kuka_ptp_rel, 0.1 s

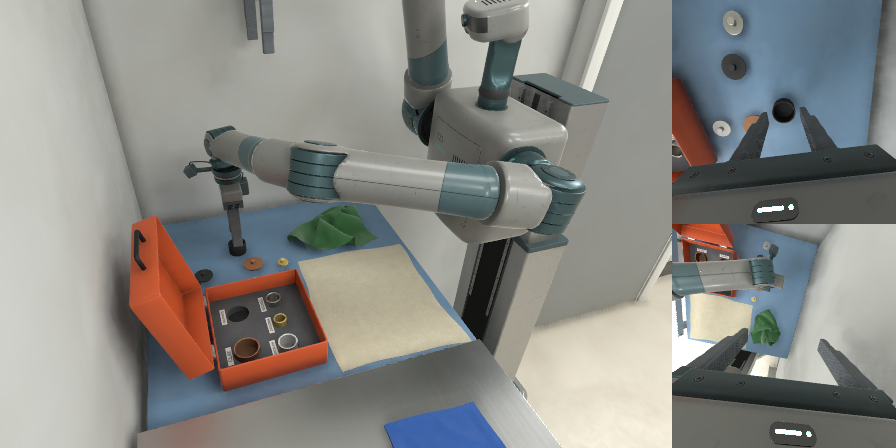R joints 166 -17 146 82 22 95 146, 503 -280 513, 0 0 -100, 9 -100 0, 128. L joints 100 -12 -107 62 -73 78 -109, 620 -187 58, 0 0 -100, 0 -100 0, 57. Torso joints 656. Base. Camera 673 789 749, -26 -78 -57, -95 31 2

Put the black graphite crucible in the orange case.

L: PTP_REL {A1 -0.38, A2 -0.03, A3 -0.16, A4 -0.08, A5 -0.27, A6 -0.24, A7 0.00}
